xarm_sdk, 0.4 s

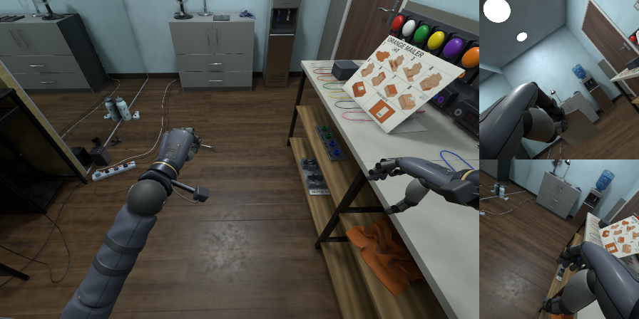R 461 -249 178, 11 25 -96, 95 25 18, 66, tips 15 6 125, 21 86 125, 4 87 126, -12 88 122, -28 90 109. L 551 212 174, 79 -3 -62, -62 3 -79, 0, tips 15 -38 124, 21 -50 125, 4 -51 125, -12 -48 121, -27 -49 109. Base. Head 10 45. Camera 129 14 563, 69 12 -71, 18 -98 0
right.set_servo_cartesian([461.4, -248.7, 178.0, 169.6, -12.0, 106.9])
right.set_gripper_position(581)
right.move_thumb(14.8, 6.4, 124.6)
right.move_index(21.1, 86.5, 125.0)
right.move_middle(3.9, 87.4, 125.6)
right.move_ring(-12.4, 87.6, 121.6)
right.move_little(-27.8, 89.7, 108.9)
left.set_servo_cartesian([550.9, 212.4, 174.2, -128.0, 0.1, -92.5])
left.set_gripper_position(0)
left.move_thumb(15.1, -38.2, 124.1)
left.move_index(20.9, -49.7, 125.4)
left.move_middle(4.4, -51.1, 125.0)
left.move_ring(-12.5, -48.2, 121.1)
left.move_little(-27.3, -49.1, 109.2)
base.move(0.0, 0.0, 0.0)
head.move(10.2, 45.2)

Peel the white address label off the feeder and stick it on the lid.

right.set_servo_cartesian([461.9, -249.1, 177.2, 169.7, -12.1, 106.9])
right.move_thumb(14.9, 6.7, 123.9)
right.move_middle(3.9, 87.2, 125.6)
right.move_ring(-12.3, 87.8, 121.6)
right.move_little(-27.7, 89.4, 108.7)
left.set_servo_cartesian([551.8, 211.6, 173.5, -128.1, 0.1, -92.5])
left.move_thumb(15.1, -44.4, 122.1)
left.move_index(20.5, -46.0, 123.6)
left.move_middle(4.5, -48.8, 124.0)
left.move_ring(-12.4, -48.0, 121.0)
left.move_little(-27.3, -49.0, 109.2)
base.move(19.2, -1.2, -7.6)
